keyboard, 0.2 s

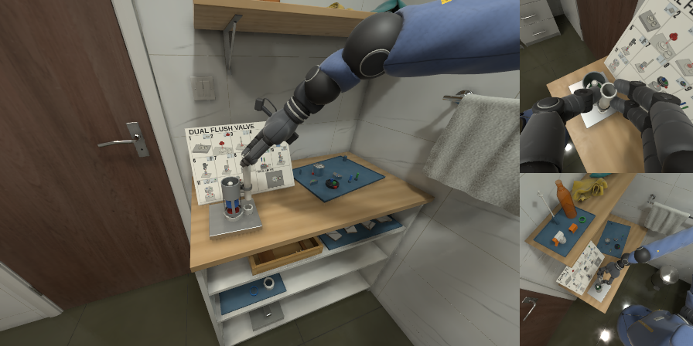R -36 225 460, -63 75 22, 29 -4 96, 13, tips 0 -18 175, 15 19 177, -15 17 177. Base. Head 16 31. Camera 460, 0 51 86, 100 0 0

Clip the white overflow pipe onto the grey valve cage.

> a1 f4 x13
